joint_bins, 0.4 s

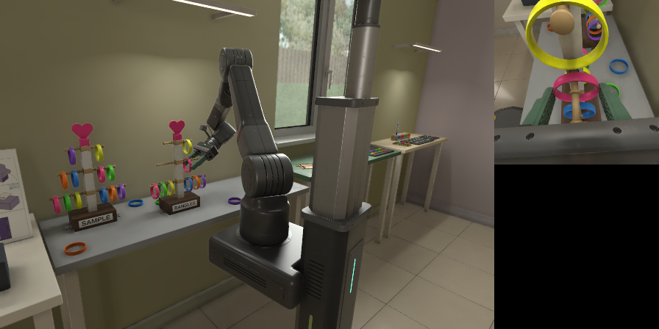R joints 28 51 72 52 87 -128, 551 -112 180, 12 83 -54, 99 -14 0, 60. Torso joints 451. Base. Camera -419 636 522, 63 -73 -27, -75 -66 3

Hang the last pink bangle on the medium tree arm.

128 128 128 128 128 128 167 128 128 128 128
